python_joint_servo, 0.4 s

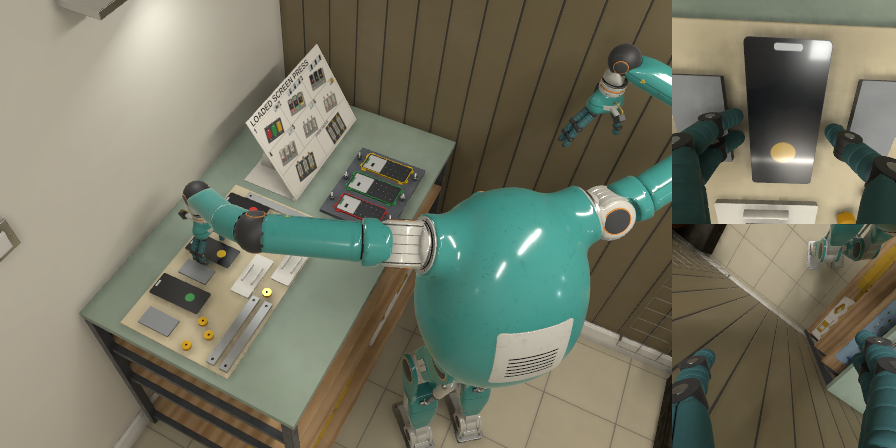R joints -18 110 63 122 -55 106 137, 267 -350 1153, 0 0 -100, 0 100 0, 126, tips 0 -75 146, 12 74 147, -12 74 147. L joints 51 90 -69 60 -70 66 -63, 380 669 826, -1 -1 -100, 74 -67 0, 76, tips 0 47 145, 12 -46 147, -12 -46 147. Torso joints 473. Base. Camera -711 571 2262, 60 -15 -79, -23 -97 0
right.servo_j([-0.314, 1.913, 1.098, 2.126, -0.965, 1.844, 2.391])
right.gripper.move(0.126)
right.move_thumb(0.000, -0.075, 0.146)
right.move_index(0.012, 0.074, 0.147)
right.move_middle(-0.012, 0.074, 0.147)
left.servo_j([0.889, 1.568, -1.201, 1.046, -1.216, 1.149, -1.103])
left.gripper.move(0.076)
left.move_thumb(0.000, 0.047, 0.145)
left.move_index(0.012, -0.046, 0.147)
left.move_middle(-0.012, -0.046, 0.147)
torso.move(0.473)
base.move(0.000, 0.000, 0.000)

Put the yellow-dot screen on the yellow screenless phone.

right.servo_j([-0.313, 1.914, 1.099, 2.126, -0.964, 1.843, 2.392])
left.servo_j([0.883, 1.557, -1.202, 1.036, -1.216, 1.141, -1.107])
left.gripper.move(0.077)
left.move_thumb(0.000, 0.048, 0.145)
